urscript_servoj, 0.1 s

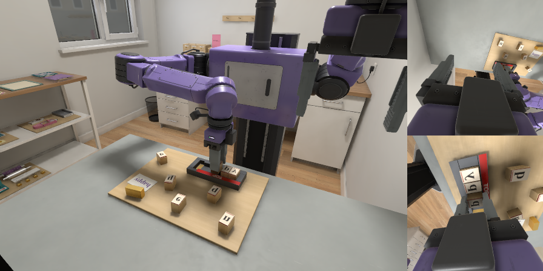R joints 96 24 84 114 -55 -102 32, 376 -3 56, 0 0 -100, 100 0 0, 35. L joints 153 13 18 67 16 -109 46, 554 252 328, 0 0 -100, 0 -100 0, 94. Torso joints 652. Camera 889 216 436, -79 -41 -46, -47 88 1
servoj([1.6769, 0.4186, 1.4676, 1.9934, -0.9551, -1.7767, 0.5508]) # right
rq_move(160) # right
servoj([2.6740, 0.2327, 0.3110, 1.1719, 0.2753, -1.9107, 0.8018]) # left
rq_move(0) # left
set_torso([0.652])

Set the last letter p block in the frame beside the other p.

servoj([1.6573, 0.4172, 1.4532, 1.9951, -0.9887, -1.7576, 0.5466]) # right
rq_move(255) # right
servoj([2.6749, 0.2328, 0.3110, 1.1730, 0.2751, -1.9105, 0.8020]) # left
